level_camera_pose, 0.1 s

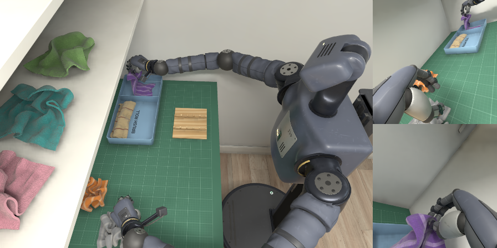R -288 908 1099, -47 82 33, -67 -58 46, 0, tips 15 42 123, 23 56 125, 5 55 124, -10 43 56, -22 42 51. L -185 912 353, 3 94 35, 65 25 -72, 29, tips 15 -25 124, 23 -69 125, 7 -70 125, -10 -40 66, -22 -39 59. Base. Camera 1840, 0 78 63, 100 0 0
R428727525453582533433442546000t500500500i500500500m500500500r500500500l500500500 L454728338503594535565525428029t500500500i500500500m500500500r500500500l500500500 B500500500

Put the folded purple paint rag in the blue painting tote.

R426729525450581531432441544000t501507497i499496498m500496498l501499501 L454728338503594535565525428030
